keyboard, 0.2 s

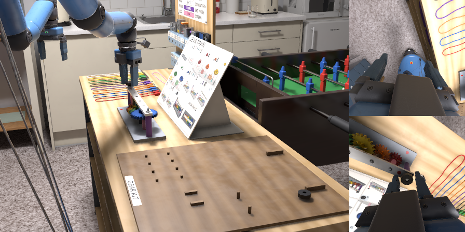R -179 410 1546, 0 100 0, -80 0 60, 41. L -517 350 1759, 0 100 0, 95 0 -32, 94. Base. Camera 524, -1 34 94, 100 3 0

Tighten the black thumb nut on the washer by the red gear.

R> a1 q7
